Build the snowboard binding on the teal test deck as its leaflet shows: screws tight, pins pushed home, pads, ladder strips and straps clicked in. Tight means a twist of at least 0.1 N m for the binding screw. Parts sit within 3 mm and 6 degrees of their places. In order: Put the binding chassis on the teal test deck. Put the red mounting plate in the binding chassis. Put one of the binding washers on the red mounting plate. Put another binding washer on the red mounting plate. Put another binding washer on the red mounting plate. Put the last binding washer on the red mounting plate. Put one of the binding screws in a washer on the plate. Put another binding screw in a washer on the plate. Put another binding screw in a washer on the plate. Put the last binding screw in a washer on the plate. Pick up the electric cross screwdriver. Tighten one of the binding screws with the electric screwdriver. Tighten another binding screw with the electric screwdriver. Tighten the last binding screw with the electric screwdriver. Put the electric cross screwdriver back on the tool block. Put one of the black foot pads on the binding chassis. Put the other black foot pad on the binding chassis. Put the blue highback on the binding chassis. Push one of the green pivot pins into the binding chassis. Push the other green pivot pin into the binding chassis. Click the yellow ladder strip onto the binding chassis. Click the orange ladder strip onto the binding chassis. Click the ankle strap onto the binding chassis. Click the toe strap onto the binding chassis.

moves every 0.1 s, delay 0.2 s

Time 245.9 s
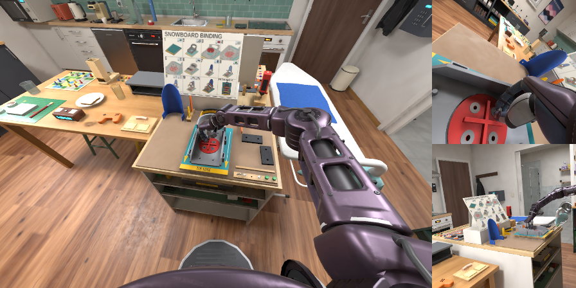C549 R493629366500600500418500557004t513529604i520546605m505545605r492534552l482534547e558561312 E500550

R499503499t501504499i500498500m500499500
R499502499t500501500i500499500
Rt500499500i500501500m500501500
Rt500497500i500503500m500503500
Rt500496500i500505500m500505500
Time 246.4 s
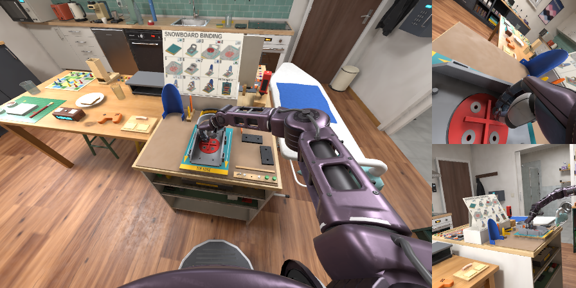C549 R493630366500600500418500557004t513529604i520547605m505546605r492534552l482534547e558562312 E500550

Rt500496500m500504500
Rt500498500m500505500
Rm500503500
Rt500499500
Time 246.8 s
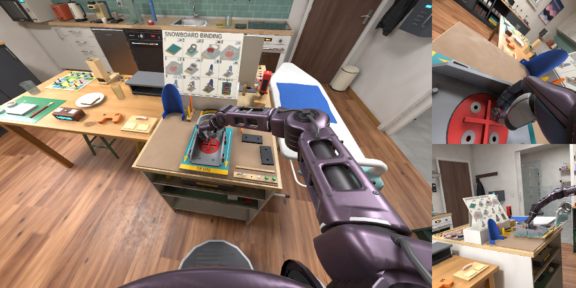C549 R493630366500600500418500557012t513526605i520551605m505550605r492534552l482534547e558562312 E500550

hold
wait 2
R499493499
R499486499t500497500i500502500m500502500r500500501l500500501
R502479497500501501500t500498500i500503500r500500502
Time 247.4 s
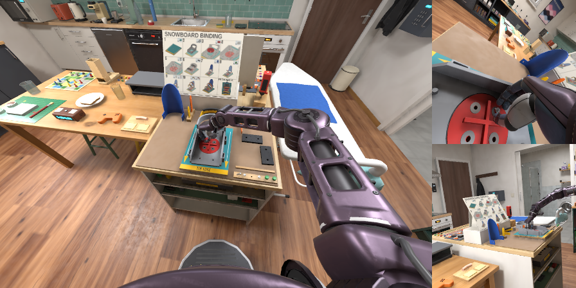C549 R493630366500600500418500557014t513526604i520552605m505553605r492534552l482534547e558562312 E500550

R507475493501501501500t500499500e516478498
R519477484502502502500l500500501
R531482476502503503500r500500502l500500501
R540487469501504503500
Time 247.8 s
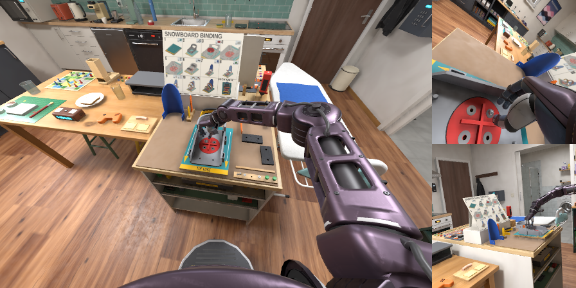C549 R494622365499600501418499557018t513523604i520554605m505554605r492534554l482534548e561556311 E500550

R543491465501505503500l500500501
R543495463500506503500
R542500463499506502500l500499501
R541505464499506500500
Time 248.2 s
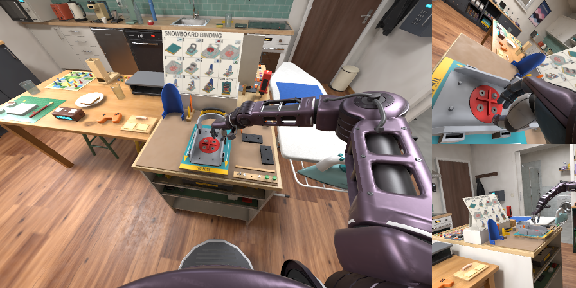C549 R509615354495600504422494562018t513524604i520554605m505554605r492534555l482534549e581547304 E500550

R542509463499507499500
R541512464498507498500e535507463
R540515465497507497500
R537517467497507497500
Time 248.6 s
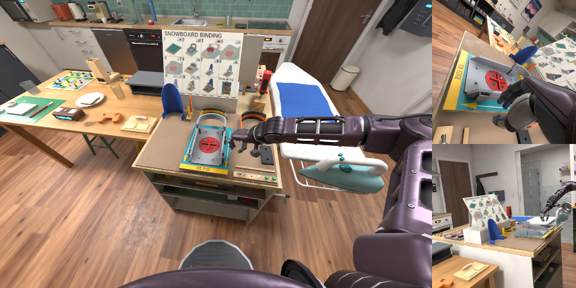C549 R527616338494600504428492569018t513524604i520554605m505554605r492534556l482533550e600549289 E500550

R534519468497506497500
R527515475498505497500
R518511483499504497500
R509506492
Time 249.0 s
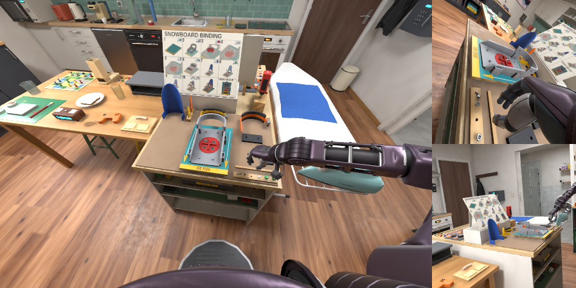C549 R544624324497600501435497576018t513524604i520554605m505554605r492534556l482533550e612553273 E500550

hold
R499500500
hold
R499501499
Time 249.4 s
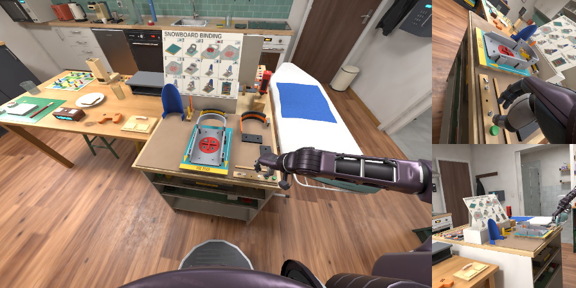C549 R549627320500600501438499579018t513524604i520554605m505554605r492534556l482533550e614555267 E500550

R498507499
R498514500
R499516501499500500500
R499514500
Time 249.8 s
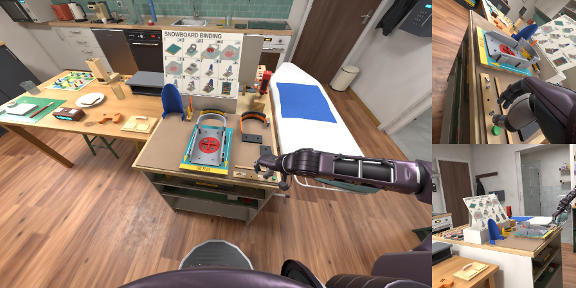C549 R549629320500600500438500578018t513524604i520554605m505554605r492534556l482533550e614556268 E500550

R499512499
R499509500
hold
R499501500
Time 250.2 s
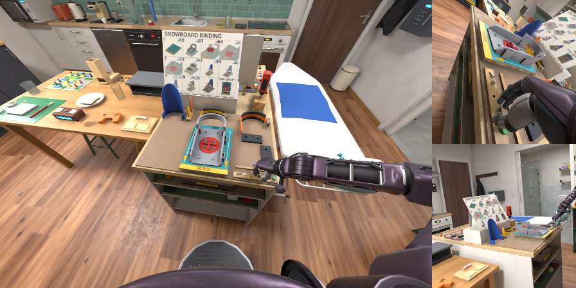C549 R549635319500600499438501578018t513524604i520554605m505554605r492534556l482533550e613558270 E500550

hold
Rt500505500i500495500m500495500
hold
Ri500494500m500495500
Rt500504500i500494500m500495500
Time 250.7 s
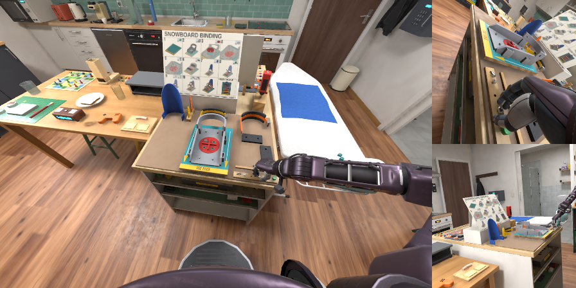C549 R549635320500600499438500578014t513526604i520552606m505552606r492534556l482533550e613559270 E500550

Rt500504500i500494500m500495500
Rt500504500i499494500m500495500
Rt500501499i499498499m500499499
Rt500504498i499498498m500498498r500500498l500500499
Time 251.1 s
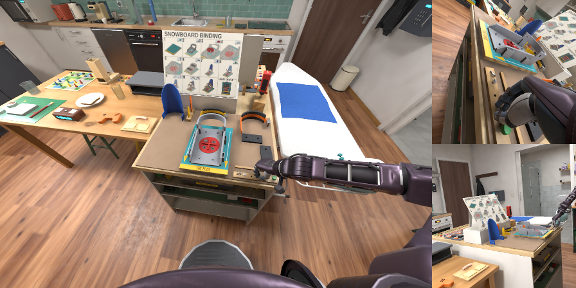C549 R549635320500600499438500578005t513529605i521546606m505547606r492534556l482533550e613559270 E500550

Rl500500498
Rt500504499i500499499r500500497
Rl500501498
hold
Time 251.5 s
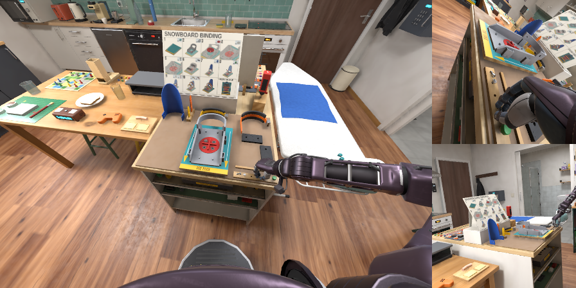C549 R549635320500600499438500578004t513530604i520546605m505547605r492534554l482533549e613559270 E500550

hold
R499498499
R499497499
R499496500
